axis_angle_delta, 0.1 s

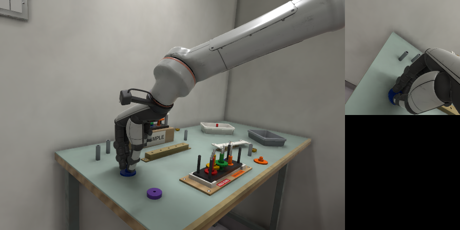R 468 535 832, 5 3 -100, 84 55 6, 2, tips 21 54 177, 34 76 178, 9 79 178, -14 57 94, -30 55 84. Base. Camera -83 515 1065, 97 -16 -17, -15 -99 7

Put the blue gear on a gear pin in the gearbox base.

position: 0.0 0.0 0.8; gripper: 0.0; thumb: 0.0 0.7 -0.2; index: -0.1 0.0 -0.1; middle: 0.0 -0.4 -0.1; ring: 0.0 0.0 -0.4; little: 0.1 0.1 -0.4
base: 0.0 0.0 0.0
